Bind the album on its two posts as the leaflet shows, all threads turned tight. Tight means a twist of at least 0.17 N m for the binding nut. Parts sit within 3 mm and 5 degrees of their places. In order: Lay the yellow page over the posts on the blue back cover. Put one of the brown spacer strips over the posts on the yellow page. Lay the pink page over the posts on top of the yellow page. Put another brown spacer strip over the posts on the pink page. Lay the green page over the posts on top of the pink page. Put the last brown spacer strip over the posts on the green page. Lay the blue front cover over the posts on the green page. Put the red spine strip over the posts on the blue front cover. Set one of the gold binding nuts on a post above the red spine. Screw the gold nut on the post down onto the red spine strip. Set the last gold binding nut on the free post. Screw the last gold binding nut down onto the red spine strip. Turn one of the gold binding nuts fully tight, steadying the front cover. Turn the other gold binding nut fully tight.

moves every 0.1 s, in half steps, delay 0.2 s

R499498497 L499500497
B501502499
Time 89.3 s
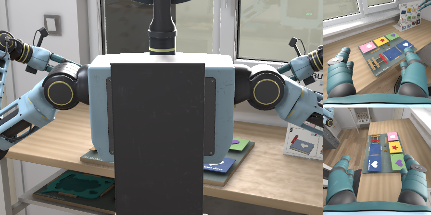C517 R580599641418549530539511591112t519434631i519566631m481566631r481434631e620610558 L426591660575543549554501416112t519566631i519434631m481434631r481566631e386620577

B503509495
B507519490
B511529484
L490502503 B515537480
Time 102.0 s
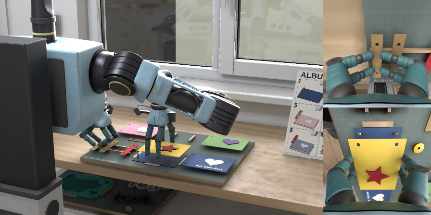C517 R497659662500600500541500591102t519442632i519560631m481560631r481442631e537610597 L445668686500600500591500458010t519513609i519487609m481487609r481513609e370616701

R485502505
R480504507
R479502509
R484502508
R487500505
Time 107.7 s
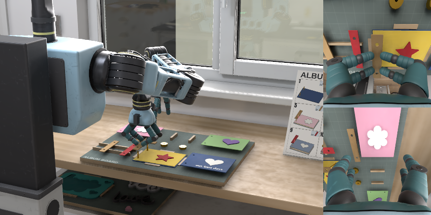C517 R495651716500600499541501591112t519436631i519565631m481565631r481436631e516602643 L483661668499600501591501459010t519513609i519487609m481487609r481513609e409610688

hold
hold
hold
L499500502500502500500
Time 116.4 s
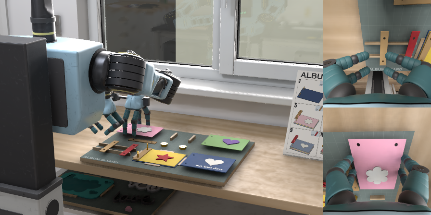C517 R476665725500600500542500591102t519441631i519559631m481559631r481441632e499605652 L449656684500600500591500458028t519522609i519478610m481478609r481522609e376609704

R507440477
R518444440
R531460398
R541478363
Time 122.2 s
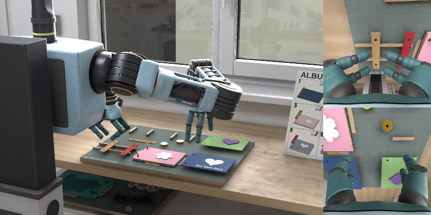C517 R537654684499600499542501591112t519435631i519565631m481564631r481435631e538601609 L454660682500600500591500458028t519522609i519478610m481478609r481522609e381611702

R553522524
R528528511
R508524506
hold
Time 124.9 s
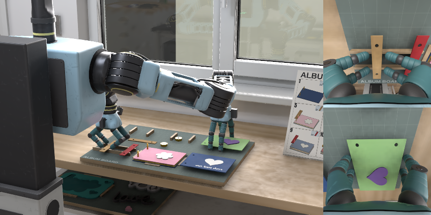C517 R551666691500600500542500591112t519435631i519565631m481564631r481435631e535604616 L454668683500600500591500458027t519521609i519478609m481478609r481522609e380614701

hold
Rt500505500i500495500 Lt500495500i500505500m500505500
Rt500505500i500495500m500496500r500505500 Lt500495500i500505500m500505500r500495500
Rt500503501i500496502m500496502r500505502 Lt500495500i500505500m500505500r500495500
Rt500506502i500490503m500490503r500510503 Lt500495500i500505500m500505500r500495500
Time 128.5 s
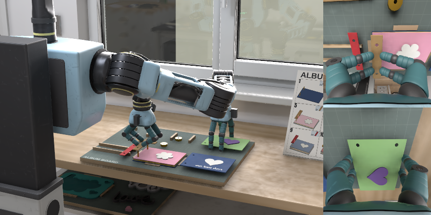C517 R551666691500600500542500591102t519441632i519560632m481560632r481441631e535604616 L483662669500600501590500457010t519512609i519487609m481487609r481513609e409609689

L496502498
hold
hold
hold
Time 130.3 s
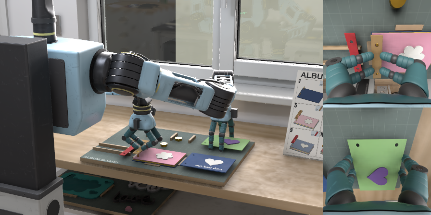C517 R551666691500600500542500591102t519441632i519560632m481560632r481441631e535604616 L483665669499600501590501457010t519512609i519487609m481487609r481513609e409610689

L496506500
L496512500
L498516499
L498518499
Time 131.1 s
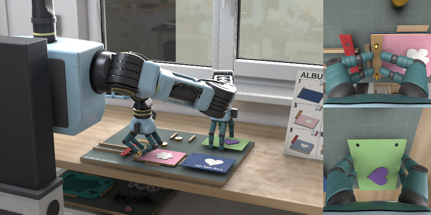C517 R551666691500600500542500591102t519441632i519560632m481560632r481441631e535604616 L483668669499600501590501457010t519512609i519486609m481487609r481513609e409611688

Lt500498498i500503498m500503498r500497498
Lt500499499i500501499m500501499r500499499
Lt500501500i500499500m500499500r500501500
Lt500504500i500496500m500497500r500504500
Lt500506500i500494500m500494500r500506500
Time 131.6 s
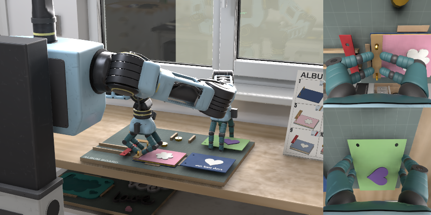C517 R551666691500600500542500591102t519441632i519560632m481560632r481441631e535604616 L483668669499600501590501457010t519512609i519486609m481487609r481513609e409611688

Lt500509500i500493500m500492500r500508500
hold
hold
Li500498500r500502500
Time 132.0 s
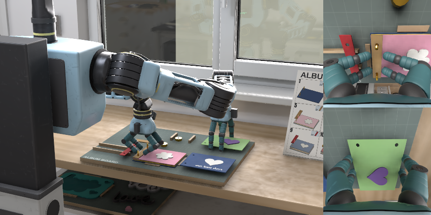C517 R551666691500600500542500591102t519441632i519560632m481560632r481441631e535604616 L483668669499600501590501457025t519521609i519480609m481480609r481520609e409611688

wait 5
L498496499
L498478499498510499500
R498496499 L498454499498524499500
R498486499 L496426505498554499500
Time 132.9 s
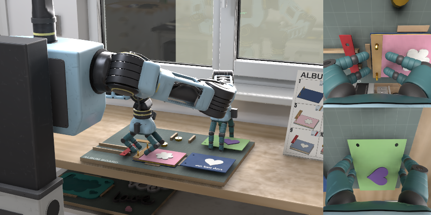C517 R551666691500600500542500591103t519441632i519560632m481560632r481441631e535604616 L483668669499600501590501456028t519522609i519478609m481478609r481521609e409611688

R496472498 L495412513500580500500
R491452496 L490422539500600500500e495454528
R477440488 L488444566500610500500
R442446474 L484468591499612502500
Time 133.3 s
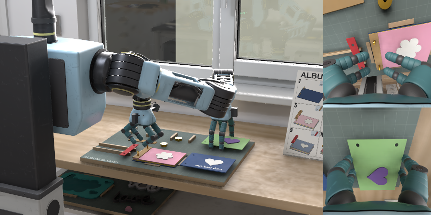C517 R551663691500600500542500591102t519441632i519560632m481560632r481441631e536603616 L483657671500600500573500432028t519522609i519478609m481478609r481521609e409604692

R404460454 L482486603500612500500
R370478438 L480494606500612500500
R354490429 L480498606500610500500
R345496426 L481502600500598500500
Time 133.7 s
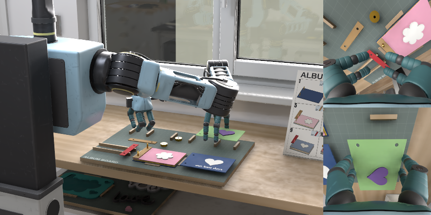C517 R542655687501600500542499591102t519441632i519560632m481560632r481441631e539601608 L481652685500600500520500402028t519522609i519478609m481478609r481521609e404599698

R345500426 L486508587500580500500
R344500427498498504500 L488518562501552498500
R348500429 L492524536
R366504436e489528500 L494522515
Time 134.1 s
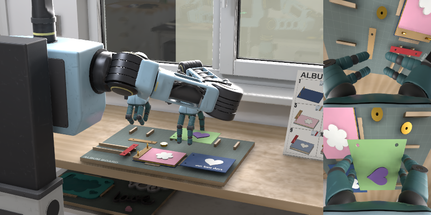C517 R518654675501600501542499591102t519441632i519560632m481560632r481441631e539603602 L478652701499600500468499405028t519522609i519478609m481478609r481521609e402596700

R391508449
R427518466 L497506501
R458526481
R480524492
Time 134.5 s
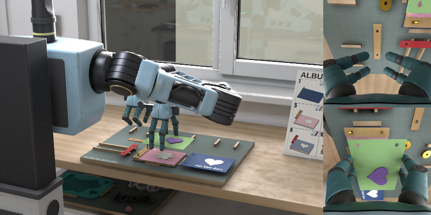C517 R497655666500600500541499591102t519441632i519560632m481560632r481441631e538607602 L478656704500600500461500408028t519522609i519478609m481478609r481521609e401597700

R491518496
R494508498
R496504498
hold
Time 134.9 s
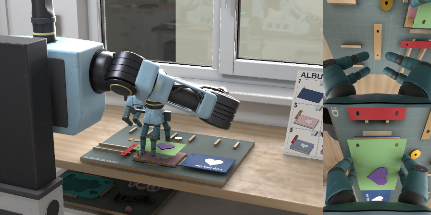C517 R494659664500600500541500591102t519441632i519560632m481560632r481441631e537608602 L478656704500600500461500408028t519522609i519478609m481478609r481521609e401597700

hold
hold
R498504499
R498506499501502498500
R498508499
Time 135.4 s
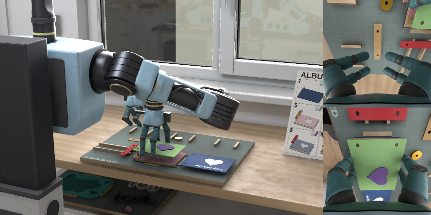C517 R493660664500600500541500591102t519441632i519560632m481560632r481441631e537608602 L478656704500600500461500408028t519522609i519478609m481478609r481521609e401597700

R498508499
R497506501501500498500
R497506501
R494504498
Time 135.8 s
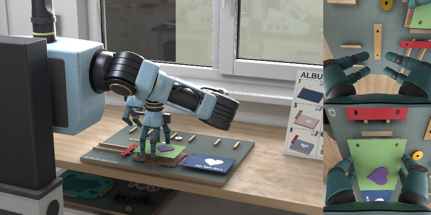C517 R494661665500600500542500591102t519441632i519560632m481560632r481441631e537609602 L478656704500600500461500408028t519522609i519478609m481478609r481521609e401597700

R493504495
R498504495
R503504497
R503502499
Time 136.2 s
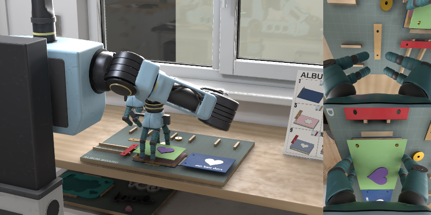C517 R493662664501600500542499591103t519441632i519560632m481559632r481441632e537609602 L478656704500600500461500408028t519522609i519478609m481478609r481521609e401597700

R497502501
R496506500
R496508500
R498512499
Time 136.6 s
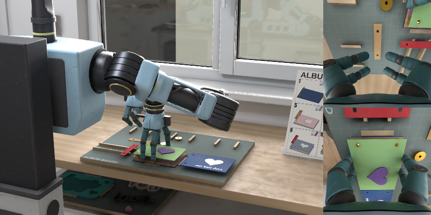C517 R494663664501600500542499591103t519441632i519560632m481559632r481441632e537609602 L478656704500600500461500408028t519522609i519478609m481478609r481521609e401597700

R498512499
hold
hold
hold
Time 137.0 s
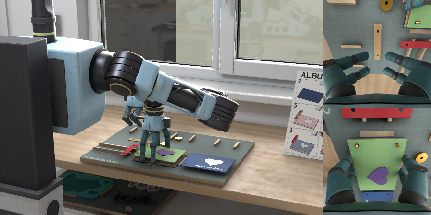C517 R494665664501600500542499591102t519441632i519560632m481559632r481441632e536610601 L478656704500600500461500408028t519522609i519478609m481478609r481521609e401597700

hold
Rt500503501i500496501m500496501r500504501 L507490494
Rt500499500i500499500m500499500r500499500 L515486491
Rt500498500i500502500m500502500r500498500 L522496488
R498496499t500496500i500504500m500504500r500496500 L523514486
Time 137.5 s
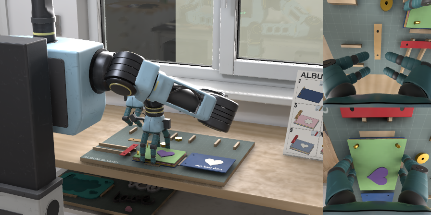C517 R494665664501600500542499591103t519440632i519560632m481560632r481440631e536610601 L478655704500600500461500408028t519522609i519478609m481478609r481521609e402596700

R498478499t500496500i500504500r500496500 L517528490
R503456497m500503500 L507530494
R530438484t500498500i500502500m500502500r500498500 L501522498500500500500
R562436469m500502500
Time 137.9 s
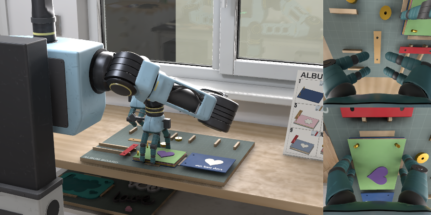C517 R494664664501600500542499591112t519436631i519564631m481563632r481436631e537609602 L482658702500600500461500408028t519522609i519478609m481478609r481521609e406597697

R600454452t500499500i500501500r500499500
R626474441i500501500
R637490435
R637496435497500501500 L496500498
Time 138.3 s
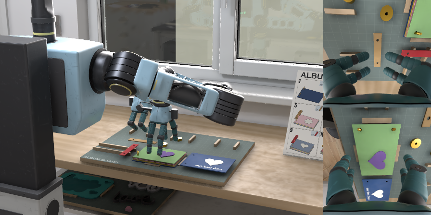C517 R504655660501600501542499591112t519434631i519565631m481566631r481434631e541599590 L482660702500600500461500408028t519522609i519478609m481478609r481521609e406598697

R620504445
R596510455
R562520471
R533528483
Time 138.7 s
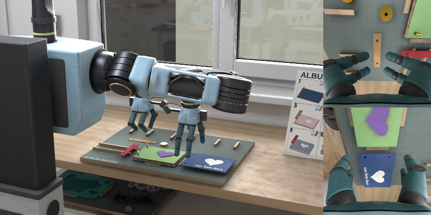C517 R528655649499600500542500591112t519434631i519566631m481566631r481434631e541586575 L482660702500600500461500408028t519522609i519478609m481478609r481521609e406598697

R512524492501500498500
hold
R498504499
hold
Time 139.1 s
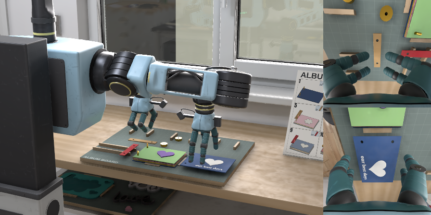C517 R532659647500600500542500591112t519434631i519566631m481566631r481434631e541585573 L482660702500600500461500408028t519522609i519478609m481478609r481521609e406598697

R496500498
hold
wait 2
R496510500 L496514500
R496522500500502500500 L494530500500502500500
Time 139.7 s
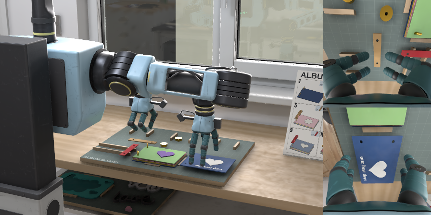C517 R532659647500600500542500591112t519434631i519566631m481566631r481434631e541585573 L482660702500600500461500408028t519522609i519478609m481478609r481521609e406598697

R496530500 L493544501
R497528501 L494546500
R497522501 L496542500
R496516498 L496534498
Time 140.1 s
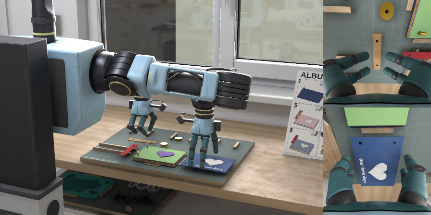C517 R532662647500600500543500591112t519434631i519566631m481566631r481434631e541587574 L482665702500600500460500408028t519522609i519478609m481478609r481521609e406600696

R496510498 L496526498
L496518498
hold
hold
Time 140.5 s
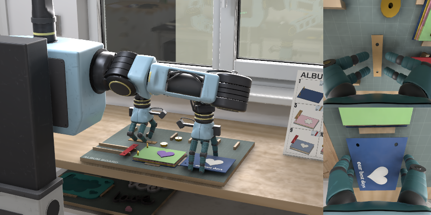C517 R532665647500600500543500591112t519434631i519566631m481566631r481434631e541588574 L482671702499600500460500408028t519522609i519478609m481478609r481521609e406602695

hold
Rt500505500i500495500m500495500r500505500 Lt500495500i500505500m500505500r500495500
hold
Rr500505500
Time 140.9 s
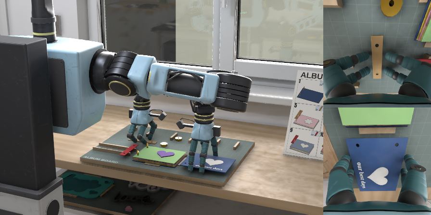C517 R532665647500600500543500591111t519436632i519564631m481564632r481436631e541588574 L482671702500600500460500408024t519520609i519480609m481480609r481520609e406603695

Rt500499500i500499500m500499500r500501500 Lt500495500i500505500m500505500r500495500
Rt500504501i500494502m500494502r500506502 Lt500495500i500505500m500505500r500495500
Rt500506502i500491503m500491503r500509503
Lt500495500i500504500m500505500r500495500
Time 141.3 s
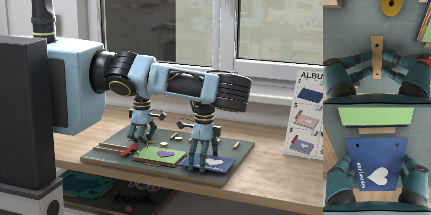C517 R532665647500600500543500591110t519437631i519563631m481563631r481437631e541588574 L482671702500600500460500408014t519515609i519485609m481485609r481515609e406603695

Lt500500499i500501499m500501499r500499499
Lt500499499i500503498m500503498r500497498
Lt500498499i500504498m500504498r500496498
hold
hold
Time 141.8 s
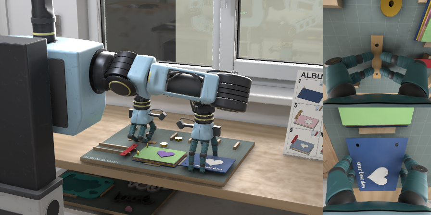C517 R532665647500600500543500591107t519438632i519562632m481562632r481439632e541588575 L482671702500600500460500408010t519513609i519487609m481487609r481513609e406603695

Lt500498499m500504498r500496498
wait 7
L498492499
L498480499500498500500
L498460499500484500500e496492505
L497442497500466500500
L498432484500438500500
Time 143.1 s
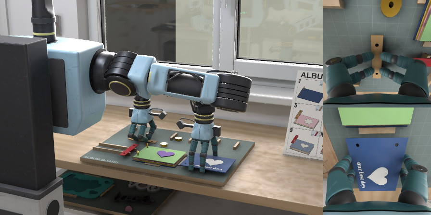C517 R532665647500600500543500591107t519438632i519562632m481562632r481438632e541588574 L482669702500600500462500408010t519513609i519487609m481487609r481513609e406602695

L498434467500416500500
L499450444500400500500
L501470425500394500500
L501486414500390500500
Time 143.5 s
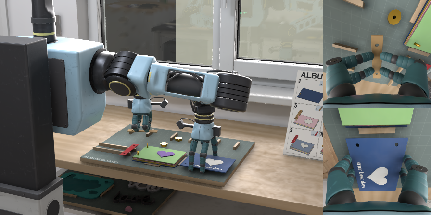C517 R532665647500600500543500591107t519438632i519562632m481562632r481439632e541588574 L482659698500600500501500400010t519513609i519487609m481487609r481513609e405600697

L500496409500390500500
L500498409500390500500e514530477
L500500411500392500500e515534474
L500504416500404500500
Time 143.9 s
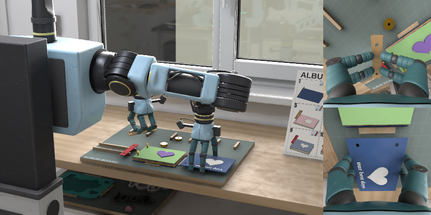C517 R532665647500600500543500591107t519438632i519562632m481562632r481439632e541588574 L482657684500600500558500419010t519513609i519487609m481487609r481513609e406603695

L501510423498422499500
L499518444498450499500
L499524465
L497522486
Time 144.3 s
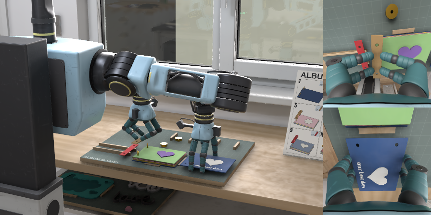C517 R532665647500600500543500591107t519438632i519562632m481562632r481439632e541588574 L483658671500600500589500454010t519513609i519487609m481487609r481513609e408608691

L498516495
L496508498
L496504498500500500500
L498502499
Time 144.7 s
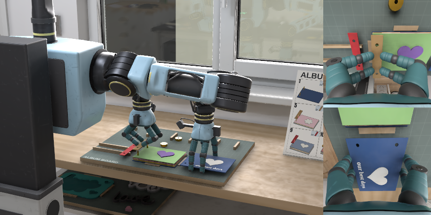C517 R532665647500600500543500591107t519438632i519562632m481562632r481439632e541588575 L483662669500600500591500458010t519513609i519487609m481487609r481513609e409609690

L498502499
hold
hold
hold
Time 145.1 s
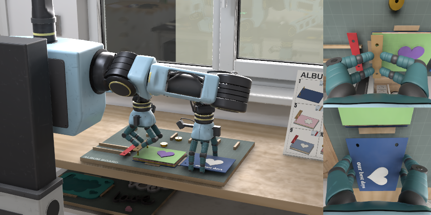C517 R532665647500600500543500591107t519438632i519562632m481562632r481439632e541588574 L483662669500600500591500458010t519513609i519487609m481487609r481513609e409609689

L498502499
L498504499500498500500
L498506499
L498506499
L497506501
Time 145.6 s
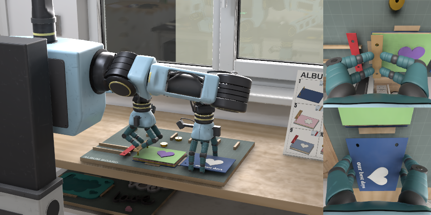C517 R532665647500600500543500591107t519438632i519562632m481562632r481439632e541588574 L483663669500600500591500458010t519513609i519487609m481487609r481513609e409610689

L497506503
L494504500
L493504495
L498504495
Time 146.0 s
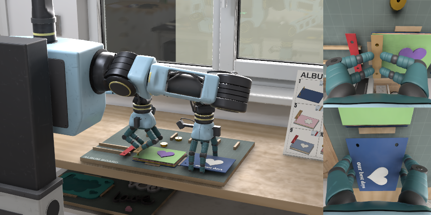C517 R532665647500600500543500591107t519438632i519562632m481562632r481439632e541588574 L483664670500600500591500458010t519513609i519487609m481487609r481513609e408610689

R498498499 L502504496
L500504500
L497504501
L496508500
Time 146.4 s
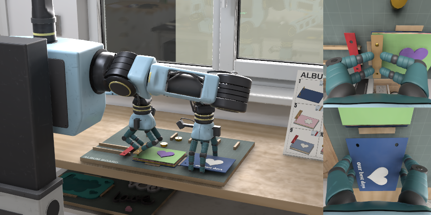C517 R532665647500600500543500591107t519438632i519562632m481562632r481439632e541588574 L483665669500600500591500459010t519513609i519487609m481487609r481513609e409610689

L496512500
L498512499
hold
hold
